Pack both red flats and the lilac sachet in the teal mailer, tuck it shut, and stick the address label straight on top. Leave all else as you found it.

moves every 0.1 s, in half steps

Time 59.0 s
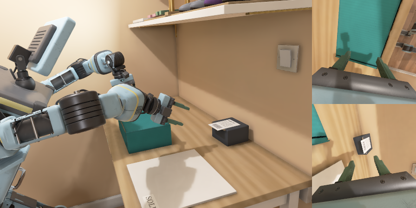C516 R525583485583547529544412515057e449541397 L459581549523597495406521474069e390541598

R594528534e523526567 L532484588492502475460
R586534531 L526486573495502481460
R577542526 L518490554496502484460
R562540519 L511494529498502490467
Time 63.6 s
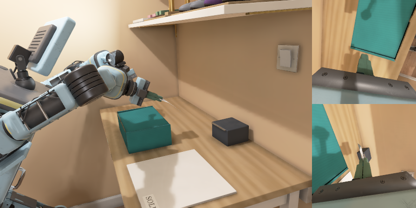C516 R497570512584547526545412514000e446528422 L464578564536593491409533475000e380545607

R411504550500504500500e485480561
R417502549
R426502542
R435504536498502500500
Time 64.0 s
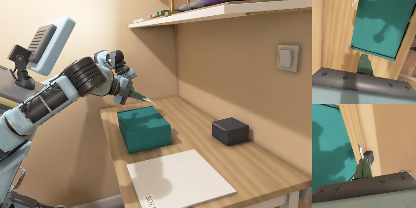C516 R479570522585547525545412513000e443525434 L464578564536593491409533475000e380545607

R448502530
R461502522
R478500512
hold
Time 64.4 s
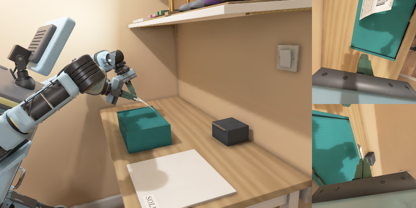C516 R470571527585547524545412513000e441524441 L464578564536593491409533475000e380545607

hold
hold
R502522502 L522502482498500502500
R500544500 L543506463
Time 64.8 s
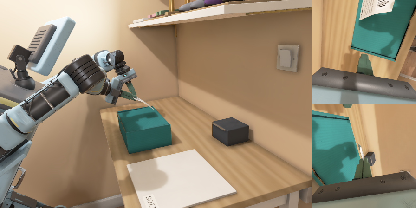C516 R470572527585547524545412513000e441525442 L465578563536593491409533475000e382545606

R498556498 L564510445497502505500
R491554497e504520516 L575512436495502505500e571494434
R485554496e502516516 L571516424495502505500
R483552495 L558522416497502505500
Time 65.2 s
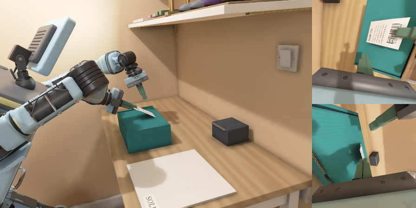C516 R468584527585547524545412513000e443529445 L480580550532594487408529475000e397544593

R483546495500502502500 L537532411497502505500
R485538496 L519538412496502503500
R492520499500500500500 L508542434496502503500
R496508501 L504544461
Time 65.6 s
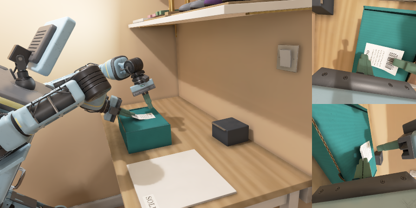C516 R466592526585547523545412513000e443533447 L486588532529594485406525476000e406547581

L501540484498500500500
L499532494
L498524500
L500518500
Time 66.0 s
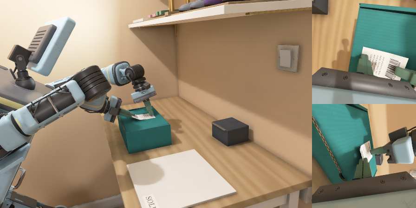C516 R465592526585547523545412513000e443533447 L486595530529594484406525476000e407551581

R500500500 L500514500
hold
hold
R500500500500500500514
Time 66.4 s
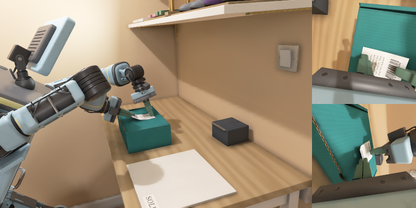C516 R465592526585547523545412513000e444533447 L486595530530594484406525476000e407551581

hold
hold
hold
R490492498
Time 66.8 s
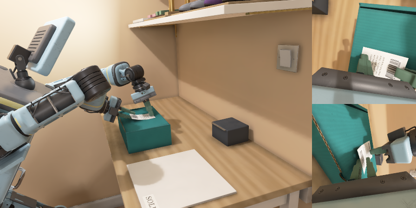C516 R465592526585547523545412513014e444533447 L486595530530594484406525476000e407551581

R470478492
R469466470499500504500
R487464439496500513500
R509466416495500521540 L500502500
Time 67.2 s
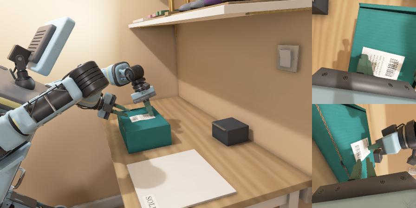C516 R460586519583551523549414514014e444528441 L486595530530594484406525476000e407551581

R524472405492500528540e512478379 L500484500
R538478405490500530536e513500373 L481474495
R546484406492500530500e513526377 L445480486
R552490407493500531500e506532382 L439502485
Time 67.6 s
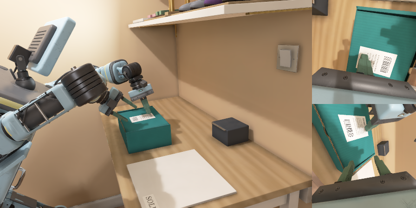C516 R467581499571568520565427518060e447528414 L481592528529594484406525476000e405549584

R557492410491500532500e494522398 L467520493
R555492412490500530500 L491526497
R552490417492500528500 L500522500
R543490426493502523500 L500512500
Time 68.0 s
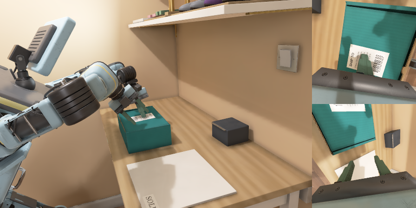C516 R479579480554583515580444522060e445533394 L476596527529594484406525476000e403550587

R534492442493500519500
R522496462496500513500 L500498500
R512498484 L500482500
L481474495
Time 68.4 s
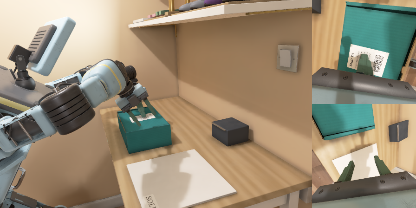C516 R484578471545588513585453523060e443535389 L476594527529594484406524476000e403550586

L448482488e479478521
L441502487e478486526
L466520491e488502516
L493526497e499514506
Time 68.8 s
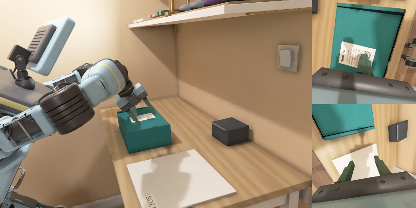C516 R484577471545588513585453523060e443535389 L467594525529594484406525476000e400547590

L502522500
L502510500
L500508500
L500498500
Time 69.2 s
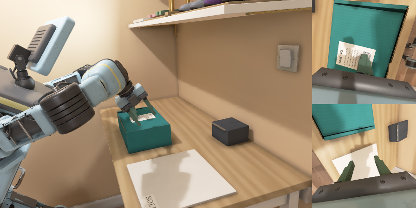C516 R484577471545588513585453523060e444535389 L467596525529594484406525476000e400549590

L500480500
L500472500
L500480500
hold
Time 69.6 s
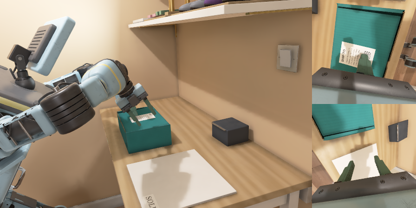C516 R484577471545588513585453523060e444535389 L467592525529594484406524476000e400547590

hold
hold
L498478502500500500540
L495454509500500500540
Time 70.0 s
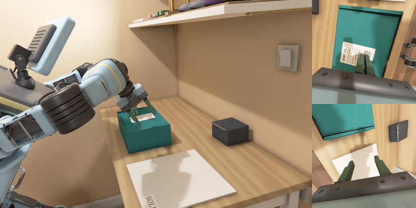C516 R484577471545588513585453523060e444535389 L467589525529594484406524476012e400546590

L487442530500500500540
L476446552500500500540
L467460574500500500527
L461474585e442494556
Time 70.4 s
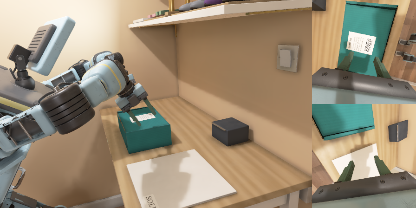C516 R484577471545588513585453523060e444535389 L461579537529594483406525476060e393543596

L457484590
L457484590
L461486585
L465488576
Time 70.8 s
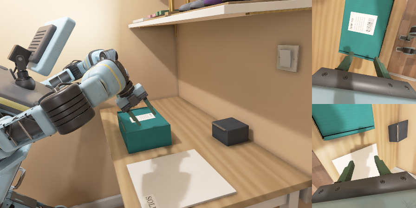C516 R484577471545588513585453523060e444535389 L452576556529594483406525476060e379544608

L471490563
L479494548
L488498526
hold
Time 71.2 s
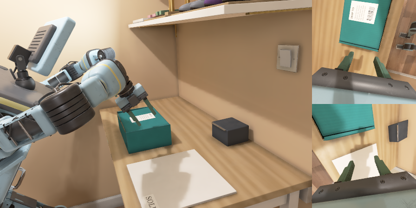C516 R484577471545588513585453523060e444535389 L448575564529594483406524476060e371546613

hold
hold
hold
hold
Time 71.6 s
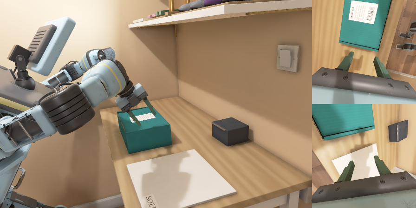C516 R484577471545588513585453523060e444535389 L448575564529594483406524476060e371546613

hold
hold
hold
hold
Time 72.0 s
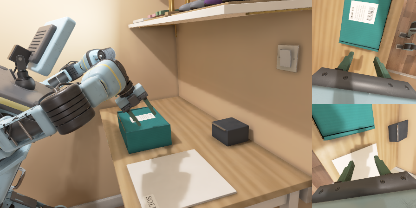C516 R484577471545588513585453523060e444535389 L448575564529594483406524476060e371546613

done
